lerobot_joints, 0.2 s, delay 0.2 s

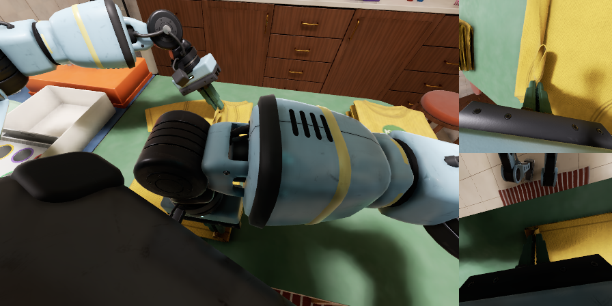R joints 122 -15 -89 103 91 -100 97, 287 119 36, 5 -14 -99, -34 93 -15, 5. L joints 129 66 -98 99 -67 63 -131, 553 297 64, 19 -49 -85, -30 80 -53, 3. Torso joints 326. Base. Head 32 52. Camera 203 40 399, 52 33 -79, 53 -85 0
{"right_j1.pos": 121.8, "right_j2.pos": -14.7, "right_j3.pos": -88.9, "right_j4.pos": 102.7, "right_j5.pos": 91.0, "right_j6.pos": -99.8, "right_j7.pos": 97.4, "right_grip.pos": 5, "left_j1.pos": 128.8, "left_j2.pos": 65.6, "left_j3.pos": -97.7, "left_j4.pos": 99.3, "left_j5.pos": -67.4, "left_j6.pos": 62.6, "left_j7.pos": -131.2, "left_grip.pos": 3, "t1.pos": 325.6, "forward.pos": 0.0, "left.pos": 0.0, "turn_left.pos": 0.0, "pan.pos": 32.0, "tilt.pos": 51.9}

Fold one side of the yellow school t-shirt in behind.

{"right_j1.pos": 119.3, "right_j2.pos": -15.1, "right_j3.pos": -88.9, "right_j4.pos": 102.4, "right_j5.pos": 88.7, "right_j6.pos": -100.9, "right_j7.pos": 97.4, "right_grip.pos": 6, "left_j1.pos": 124.1, "left_j2.pos": 67.7, "left_j3.pos": -97.7, "left_j4.pos": 98.9, "left_j5.pos": -65.5, "left_j6.pos": 57.7, "left_j7.pos": -136.7, "left_grip.pos": 1, "t1.pos": 327.0, "forward.pos": -0.1, "left.pos": 0.0, "turn_left.pos": 0.0, "pan.pos": 31.9, "tilt.pos": 51.9}
